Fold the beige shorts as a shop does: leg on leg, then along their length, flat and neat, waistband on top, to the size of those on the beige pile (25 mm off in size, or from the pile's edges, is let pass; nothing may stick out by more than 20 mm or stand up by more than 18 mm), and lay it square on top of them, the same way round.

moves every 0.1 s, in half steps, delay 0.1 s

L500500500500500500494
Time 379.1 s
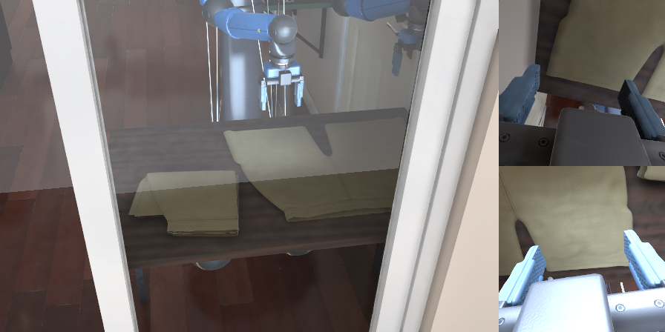C535 R521707616500600500403500475094e474660680 L620695646500600500403500475094e576661708

R498498496500504500500 L500500507498500499500
R496494489500510500500 L498498516496502499487
R492492481498518499500 L499496524493502500500
R490492477497522500500 L500496530491502498488
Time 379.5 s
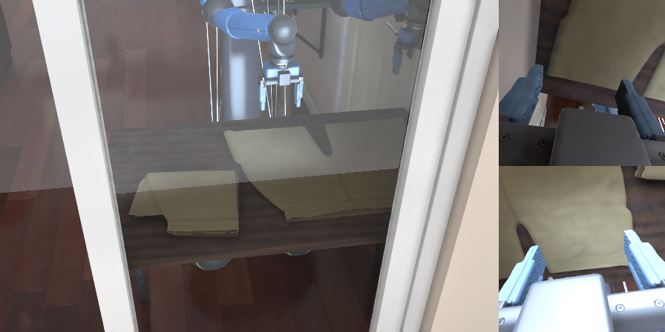C535 R520707614500600500402500481094e474660679 L620695648501600497403500476081e575662710

R488490473497524500500 L499498537490504497500
R487488470497528500500 L500498540490504497494
R486488469497530500500 L500496543488504499500
R485488466497530500500 L499496544487504498493
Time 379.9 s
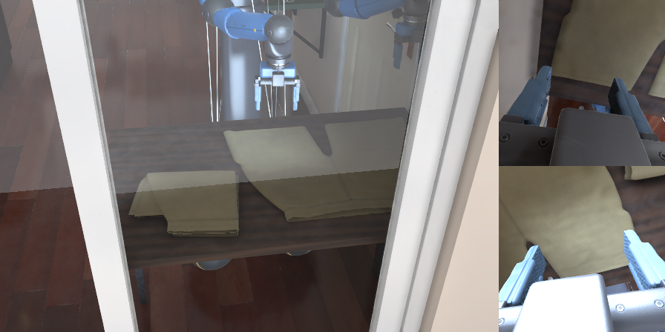C535 R518705608500600498400500501094e474658676 L620694657502599489402500479069e571666718

R484488468497532500500 L499496544488504496500
R484488468497532500500 L500496543488502496494
R487490470497528500500 L500498540488502499500
R488490473497524500500 L499498537491504498494
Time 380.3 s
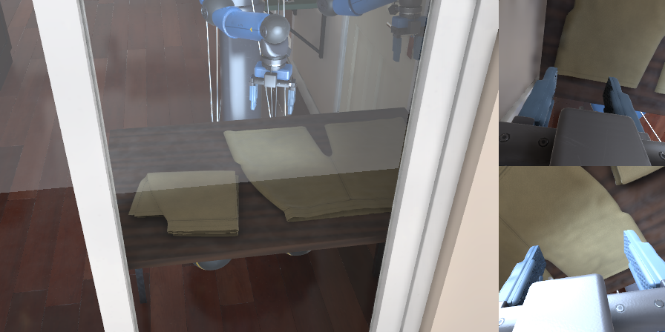C535 R514702601499600496403500525094e474656671 L620693666504598479402500481056e566669728

R490490477498522499500 L499498532491504498500
R492492481500518500500 L499498524491502498500
R494496488499512502500 L501498516
hold
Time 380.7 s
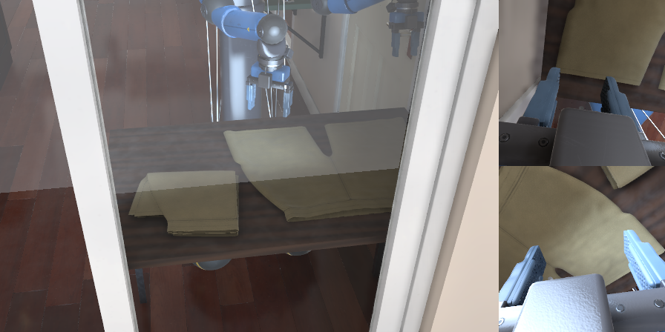C535 R512700596498600496408500539094e474654668 L620693673504596473401500483050e561670734

hold
hold
R496496482494500501494
R489492464489500504487
R483488450484502508500
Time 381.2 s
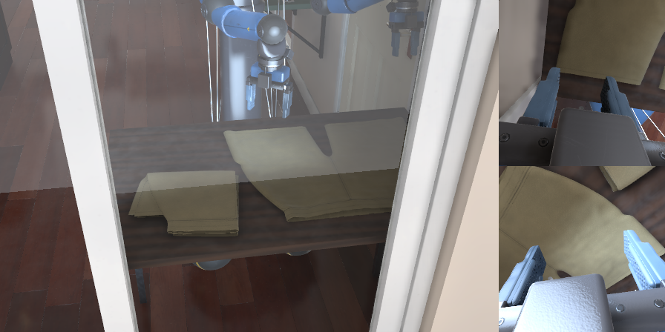C535 R512700594497600494409500540094e475653667 L620693673504596473401500483050e561670734

R480486440478502509487
R481484433477502510500
R479484429476502512494
R478482426473502512500
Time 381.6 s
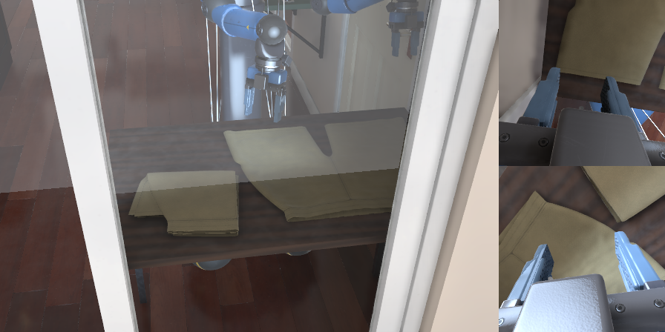C535 R507697581490597479409500542074e476650663 L620693673504596473401500483050e561670734

R478482426474504511493
R477482430476504509500
R480484437477502510494
R484486448481502508500
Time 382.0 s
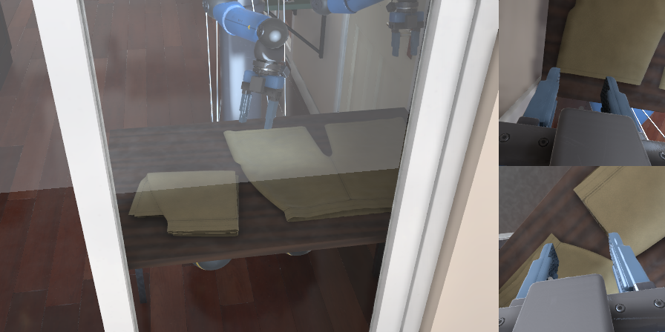C535 R502694565481591462410500544061e477646658 L620693673504596473401500483050e561670734

R487488460485500506500
R493492480
R498498496497500500500
hold
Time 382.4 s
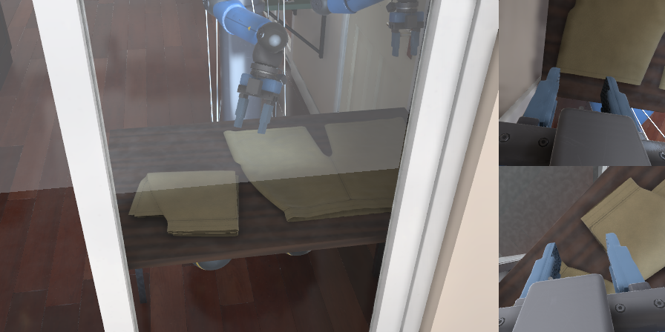C535 R499691556477585453410500544055e477643655 L620693673504596473401500483050e561670734

hold
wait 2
R500500500
L498500499500502500500 B500500502
L496500495 B501500504
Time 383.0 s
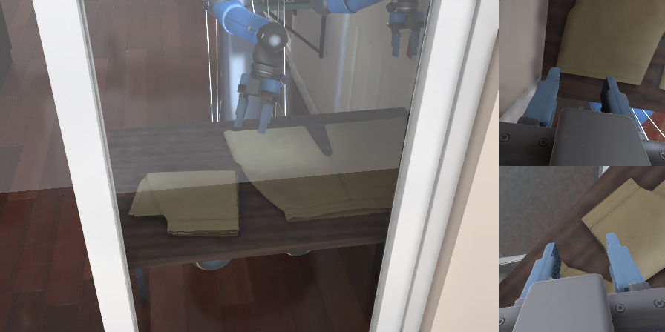C535 R500691556477585453410500545055e477643656 L620693673504596473401500483050e561670734

L495498494500502500500 B501500505
L494498491500502500500 B501499506
L491500488500504500500 B501499508
L490500487500504500500 B501499509
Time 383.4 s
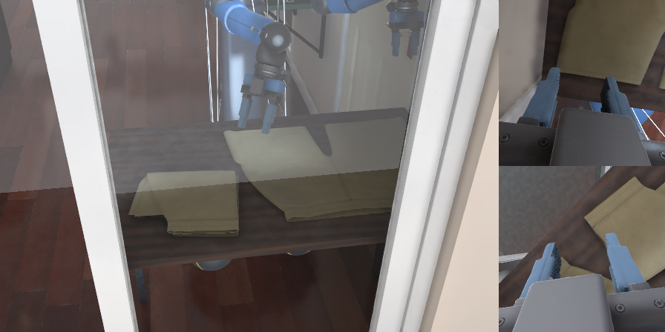C535 R502691556477585452410500543055e479643655 L620693673504596473401500483050e561670734

L489500484500504500500 B501500510
L489500482500504500500 B501500512
L489500482500506500500 B502499513
L487500480500506500500 B502499514
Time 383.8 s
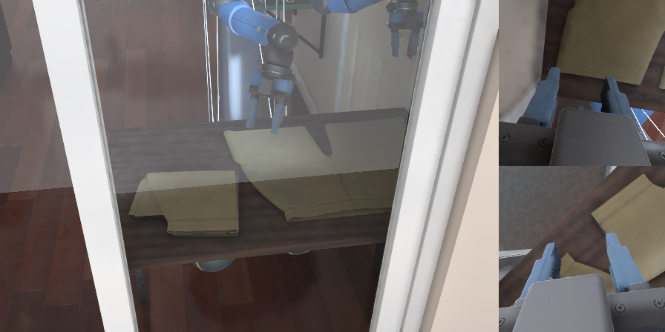C535 R508691556479585452408500540055e482643654 L620693673505596473401500483050e562670735

L484498478500506500500 B502499515
L482498477500506500500 B502499517
L482500477499508502500 B503499518
L482500474499508502500 B503499518
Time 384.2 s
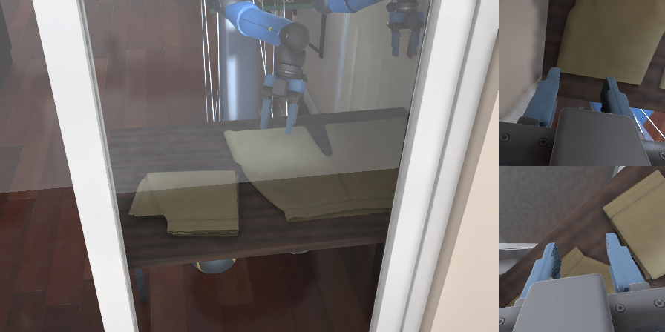C535 R517691555481585451407500536055e486643652 L620693673505596473401500483050e562670736

L482500471500508500500 B502499519
L482500471500508500500 B502499520
L479498472498508499500 B503499521
L477498470498508499500 B503498521
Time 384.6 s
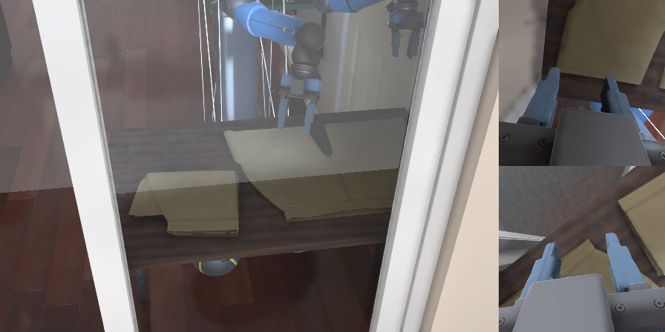C535 R528692556484585450405500530055e491643651 L620693673504596473401500484050e563670737

L478500469500508500500 B503498522
L478500469500510500500 B503498523
L477498468500510500500 B503499523
L478500466500510500500 B503499523
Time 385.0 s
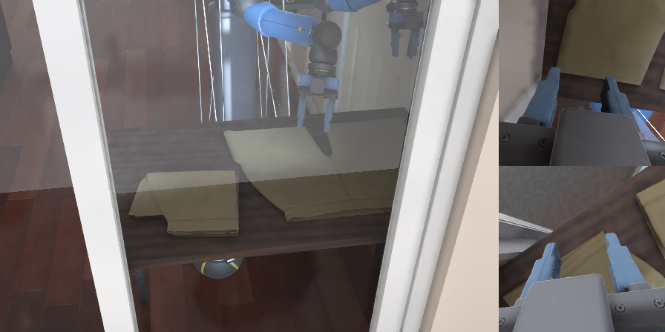C535 R541691557488585449403500524055e497643649 L620693673505596473401500484050e564669738

L478500466499510502500 B503499524
L477498468499510502500 B503498525
L475498466500510500500 B503498524
L474500465500508500500 B504499524
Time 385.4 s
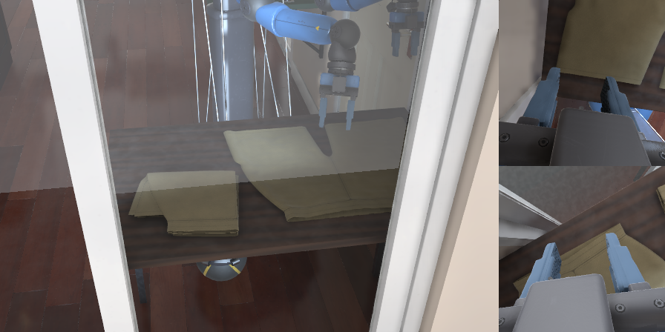C535 R555691560492585448401500516055e504643648 L620693673504596473401500484050e565669739

L474500465500508500500 B504499524
L478500466500510500500 B503498524
L480498467500510500500 B503498523
L477498468500510500500 B503499523
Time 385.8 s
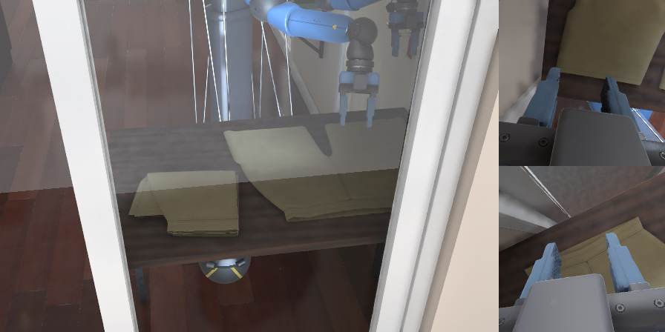C535 R568692563495585447400500509055e512643647 L620693673505596473401500483050e565668740

L476500469499510502500 B503499523
L477500468499510502500 B503499523
L478498469498508499500 B503498522
L480498470498508499500 B503498521
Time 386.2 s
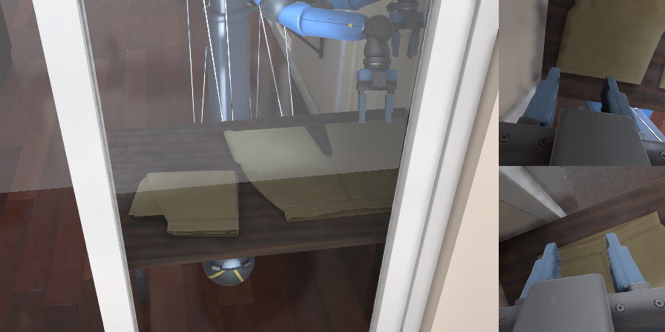C535 R581691567499585447400500502055e518643647 L620693673504596473401500484050e566668741

L480500470500508500500 B503499521
L479500472500508500500 B503499520
L480500473500508500500 B502499519
L484498475500508500500 B502499518
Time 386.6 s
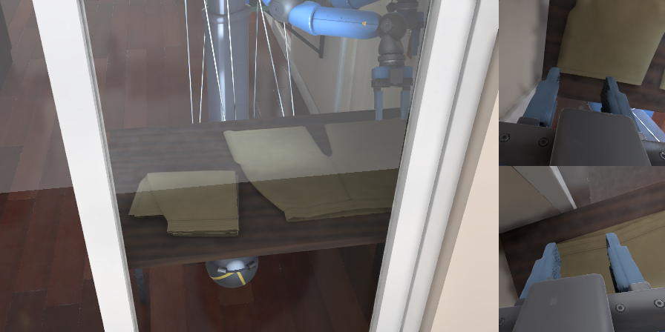C535 R592691571503585447400500495055e525643648 L620693673505596473401500484050e566667741

L482498477499506502500 B502499517
L484498478499506502500 B502499516
L486498479500506500500 B502499515
L487500480500506500500 B502499513
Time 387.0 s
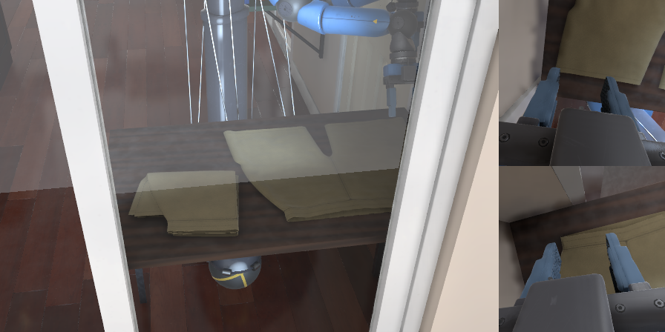C535 R601691576505585448401500490055e530643648 L620693673504596473401500483050e566667742

L488500483500504500500 B502499512
L488500483500504500500 B502499511
L490500487500504500500 B501500510
L491498488500504500500 B501500509
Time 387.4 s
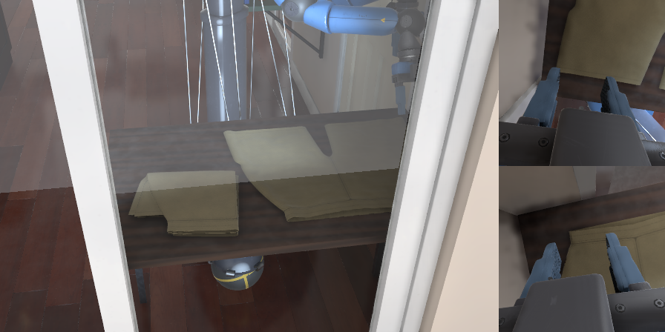C535 R608691579507585448401500486055e533643649 L620693673504596473401500483050e566667742

L492498491 B501500507
L495500494500502500500 B501499506
L496500495500502500500 B500499505
L496498495
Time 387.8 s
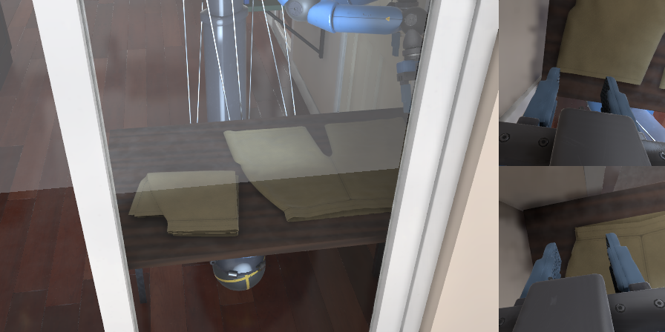C535 R612691582509585448401500484055e535643649 L620693673504596473401500483050e566666742

B500500501
L498498499
hold
hold
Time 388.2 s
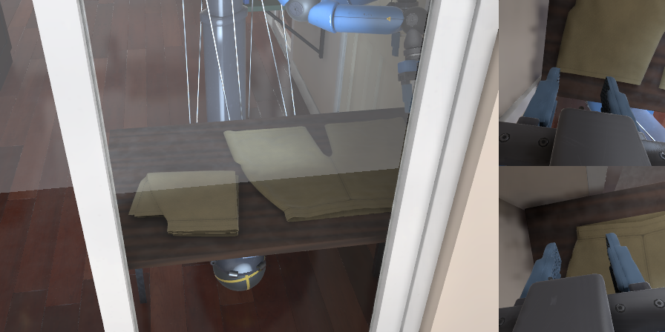C535 R612691582509585448401500483055e536643649 L620693673505596473401500483050e566666742

hold
R500504500 L500504500
R500514500e500514500 L500514500e500516500
R500524500e500530500 L499526502e500528500
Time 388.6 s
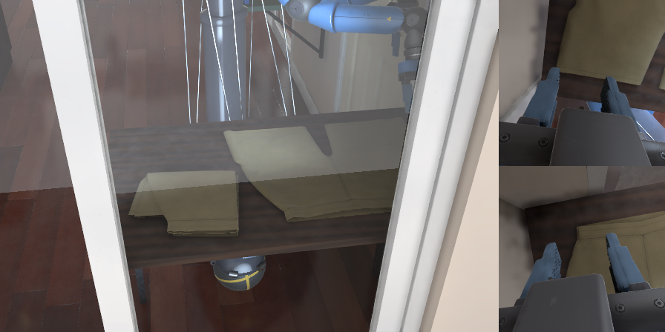C535 R612692582509585448401500483055e536643649 L620693673505596473401500483050e566666742

R500534500e500538500 L500534500e500538500
R500542500e500540500 L500540500e500540500
R500550500e500542500 L500550500e499542502
R500548500e500542500 L500548500e499542502
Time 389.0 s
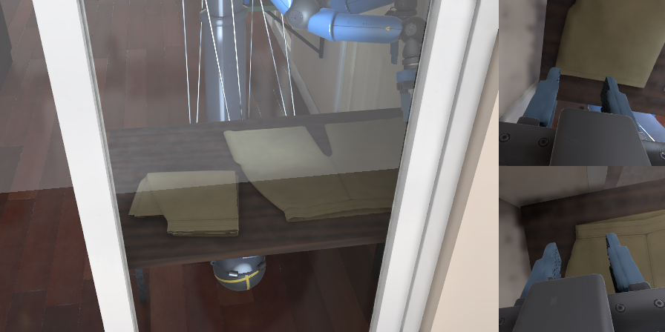C535 R612700582509585448401500483055e536651649 L620701673505596473401500483050e566674742

R500544500e500542500 L500544500e499542502
R499540502e500542500 L500540500e500542500
R499540502e500542500 L499540502e500542500
R500542500e500542500 L500542500e500542500
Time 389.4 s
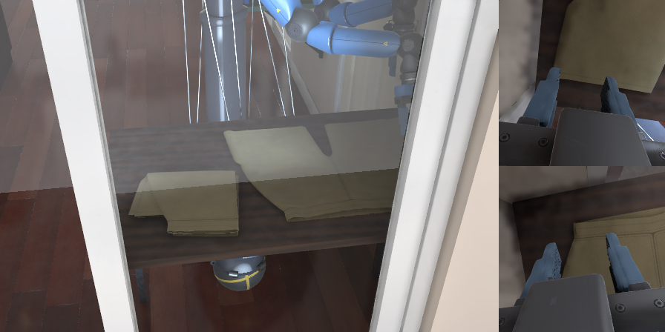C535 R612710582509585448401500483055e536660649 L620711673505596473401500483050e566683743

R500542500e500542500 L500542500e500542500
R500540500e500542500 L500542500e500542500
R500538500e500542500 L498538499e500542500
R500538500e500542500 L497538500e500542500
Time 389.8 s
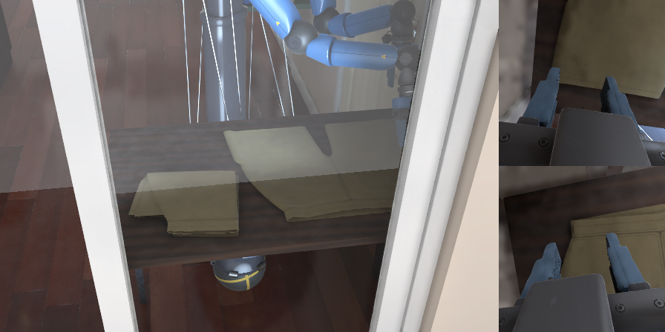C535 R612720582509585448401500483055e536670649 L620721673505596473401500483050e566693743

R500540500e500542500 L500538500e500542500
R497544500e500542500 L500544500e500542500
R499542502e500542500 L500542500e500540500
R500540500e500540500 L499540502e500540500
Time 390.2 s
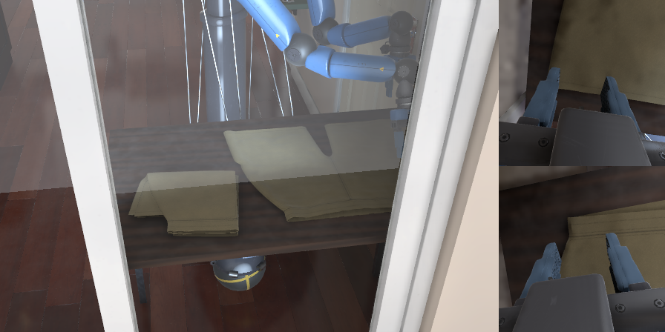C535 R612729582509585448401500483055e536679649 L620730673505596473401500483050e566702743

R500538500e500540500 L500538500e500540500
R500536500e500540500 L500538500e500540500
R500540500e500540500 L500540500e500540500
R500538500e500540500 L500538500e500540500
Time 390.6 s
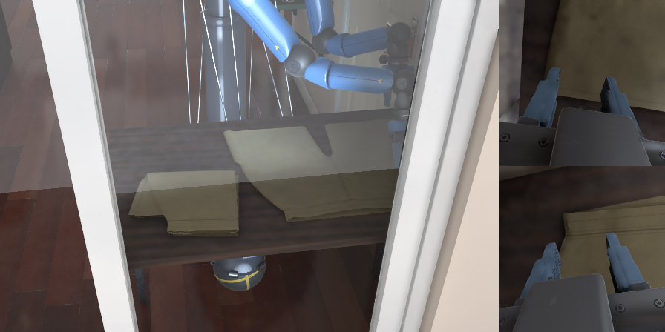C535 R612738582509585448401500483055e536688649 L620739673505596473401500483050e566711743

R500530500e500540500 L499530502e501540498
R499520502e500534500 L500520500e502532497
R499510502e500518500 L500510500e502516497
hold
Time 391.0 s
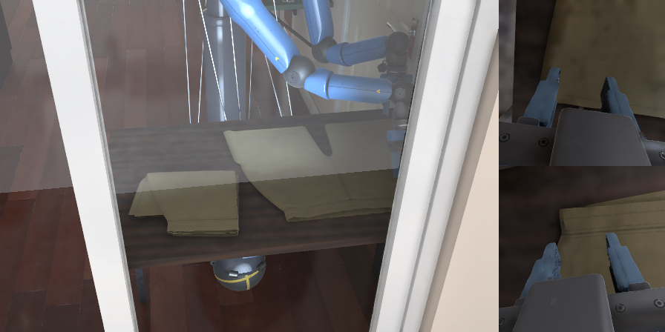C535 R612745582509585448401500483055e536697649 L620746673505596473401500483050e566720742

hold
hold
hold
R501502496 L503502502502500501500
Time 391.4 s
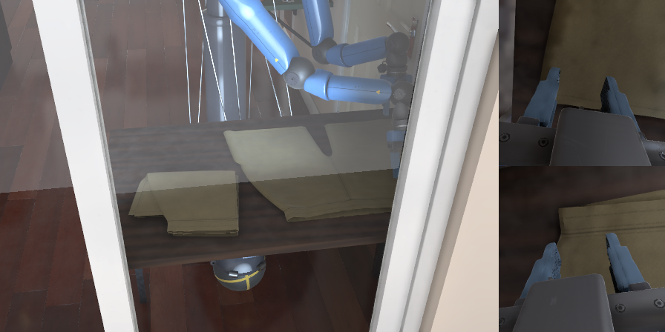C535 R612745582509585448401500483055e536697649 L620746673505596473401500483050e566720742

R504504491497498500500 L505506504504500501500
R508506486496498499500 L508508506507500500500
R510508483494498498500 L513510510509500502500
R513508480494496498500 L517514510512500501500
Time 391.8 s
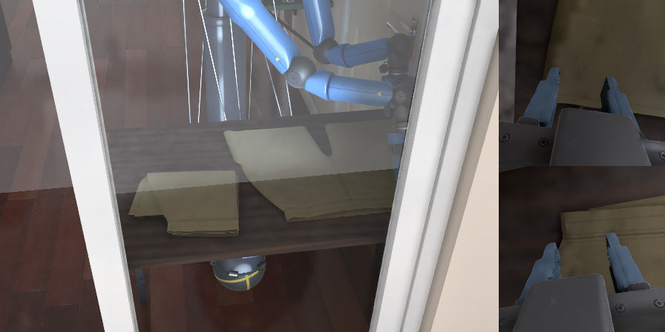C535 R613746580510584446402500482055e537696649 L622748674504597477401500483050e567719741

R513512480494496498500 L517516510513500502500
R511514478493496500500 L516516512513500502500
R511514478 L516518512513500502500
R509516484496498499500 L513520510512500501500
